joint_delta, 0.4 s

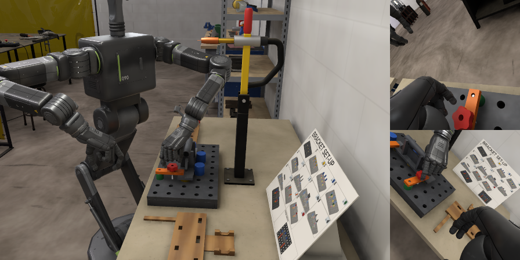R joints 85 90 -94 109 110 -51 -40, 378 -382 171, 0 0 -100, 64 77 0, 42, tips 15 18 124, 24 75 125, 6 75 125, -10 40 66, -22 39 59. L joints 81 12 -104 84 106 -42 -41, 393 -101 73, 0 0 -100, 20 98 0, 32, tips 16 -14 124, 15 -80 126, 6 -43 74, -10 -40 66, -21 -39 59. Torso joints 374. Base. Camera 1176 -888 670, -60 70 -39, 76 65 0

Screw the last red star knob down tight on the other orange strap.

R501500501501499499502500t500500500m500500500r500500500l500500500 L619600516633521475610503t499502500i500498500m500500499r500500500l500500499 B500500500
